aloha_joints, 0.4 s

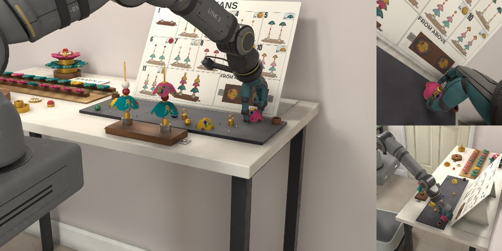R joints 35 62 14 60 -9 23 -4, 632 -264 20, 0 3 -100, 94 -35 -1, 28, tips 12 11 105, 12 67 105, 5 37 60. Torso joints 463. Camera -422 -512 344, 88 35 -31, 36 -93 0
[0.614, 1.083, 0.243, 1.050, -0.165, 0.397, -0.070, 0.35, 0.012, 0.011, 0.105, 0.012, 0.067, 0.105, 0.005, 0.037, 0.060, 0.463]

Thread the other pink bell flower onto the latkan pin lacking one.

[0.723, 1.298, 0.457, 0.704, -0.068, 0.708, -0.263, 0.43, 0.012, 0.006, 0.105, 0.012, 0.071, 0.105, 0.005, 0.037, 0.060, 0.463]
